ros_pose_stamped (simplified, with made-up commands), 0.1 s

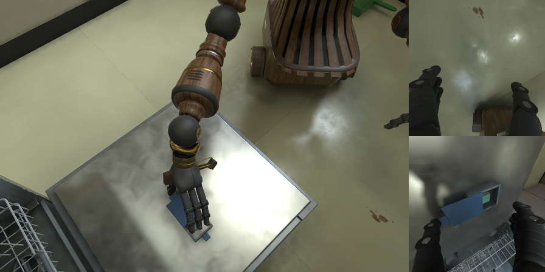R 740 -449 73, 57 -2 -82, 65 62 44, 126, tips 0 -78 144, 23 74 147, 0 74 147, -23 74 147. L 459 237 89, 0 0 -100, 0 -100 0, 126, tips 0 76 145, 23 -74 147, 0 -74 147, -23 -74 147. Camera 902 -369 816, -46 -5 -89, -6 100 -2
right_pose: {position: {x: 0.7398, y: -0.4494, z: 0.0734}, orientation: {x: 0.416, y: 0.859, z: 0.122, w: 0.274}}
right_gripper: {position: 0.1261}
right_thumb: {thumb_x: 0.0000, thumb_y: -0.0777, thumb_z: 0.1440}
right_index: {index_x: 0.0230, index_y: 0.0736, index_z: 0.1467}
right_middle: {middle_x: 0.0000, middle_y: 0.0736, middle_z: 0.1467}
right_ring: {ring_x: -0.0230, ring_y: 0.0736, ring_z: 0.1467}
left_pose: {position: {x: 0.4588, y: 0.2369, z: 0.0886}, orientation: {x: -1.000, y: 0.000, z: 0.000, w: 0.000}}
left_gripper: {position: 0.1261}
left_thumb: {thumb_x: 0.0000, thumb_y: 0.0758, thumb_z: 0.1449}
left_index: {index_x: 0.0230, index_y: -0.0741, index_z: 0.1465}
left_middle: {middle_x: 0.0000, middle_y: -0.0741, middle_z: 0.1465}
left_ring: {ring_x: -0.0230, ring_y: -0.0741, ring_z: 0.1465}

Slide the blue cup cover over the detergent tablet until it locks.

right_pose: {position: {x: 0.7588, y: -0.4299, z: 0.0737}, orientation: {x: 0.416, y: 0.858, z: 0.123, w: 0.275}}
right_thumb: {thumb_x: 0.0000, thumb_y: -0.0753, thumb_z: 0.1451}
left_pose: {position: {x: 0.4588, y: 0.2369, z: 0.0884}, orientation: {x: -1.000, y: 0.000, z: 0.000, w: 0.000}}
